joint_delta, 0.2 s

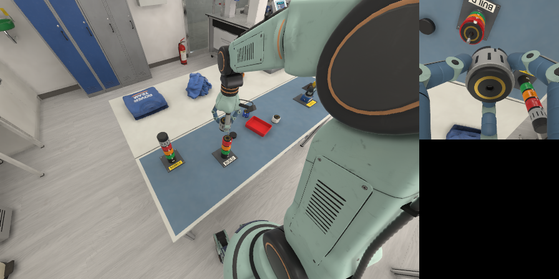R joints 0 7 104 0 63 -102, 426 3 307, -1 0 -100, -21 98 1, 44, tips 0 -29 146, 26 15 146, -26 15 146. Torso joints 286. Base. Camera 44 188 730, 59 -18 -79, -29 -96 0

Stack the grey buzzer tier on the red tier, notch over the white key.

R533513456499530536485t500514495i481489492m519489492 B500500500
